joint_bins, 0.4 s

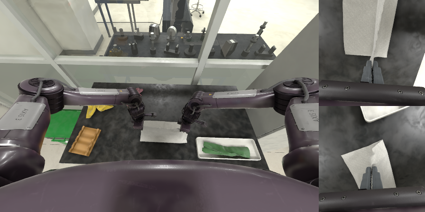R joints 76 35 -118 95 -52 -12 -106, 401 -143 906, -3 7 -100, -96 28 5, 2. L joints 73 26 -113 88 -60 -12 59, 415 114 906, -5 0 -100, -100 4 5, 2. Torso joints 926. Base. Head 0 58. Camera 126 0 1622, 53 0 -85, 0 -100 0

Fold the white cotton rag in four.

119 112 131 93 126 139 135 0 121 109 128 83 131 148 107 0 128 128 128 128 128 128
